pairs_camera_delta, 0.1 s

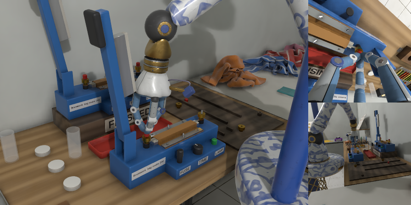R -17 62 792, -13 93 34, -75 13 -65, 0, tips 0 -6 147, 6 5 148, -7 5 147. Base. Camera 528, 3 -90 -43

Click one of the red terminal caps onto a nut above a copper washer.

position x=-2 y=+10 z=+3 rotation rx=-0.1 ry=+0.1 rz=+0.0 thumb thumb_x=+0 thumb_y=+9 thumb_z=-4 index index_x=-14 index_y=-10 index_z=-9 middle middle_x=+12 middle_y=-8 middle_z=-8 | base forward=+0 left=+0 turn_left=+0.0
